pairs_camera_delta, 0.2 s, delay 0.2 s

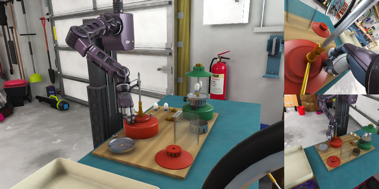R -53 104 962, 4 96 28, 21 27 -94, 29, tips 13 19 105, 20 61 105, 5 61 106, -8 36 47, -19 35 43. Base. Camera 1281, -4 -96 -28

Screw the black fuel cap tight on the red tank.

position x=-1 y=+0 z=+1 rotation rx=-1.1 ry=-29.0 rz=-8.8 grip=+1 thumb thumb_x=+0 thumb_y=-1 thumb_z=+0 index index_x=+0 index_y=+0 index_z=+0 middle middle_x=+0 middle_y=+1 middle_z=+0 ring ring_x=+0 ring_y=-2 ring_z=+5 little little_x=+1 little_y=-2 little_z=+4 | base forward=+0 left=+0 turn_left=+0.0
